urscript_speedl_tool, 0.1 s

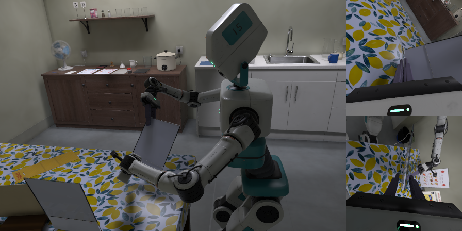R -150 577 1283, 0 65 -76, -46 -67 -58, 36. L -252 747 1111, -17 65 74, 52 -58 63, 2. Base. Camera 825, -2 38 92, 100 6 0

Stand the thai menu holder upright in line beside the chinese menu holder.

speedl(in_tool([0.002, -0.006, 0.006, 0.00, 0.00, 0.00]), a=5) # right
rq_move(184) # right
speedl(in_tool([0.000, 0.000, 0.000, 0.00, 0.00, 0.00]), a=5) # left
rq_move(255) # left
set_base([0.000, 0.000, 0.00])
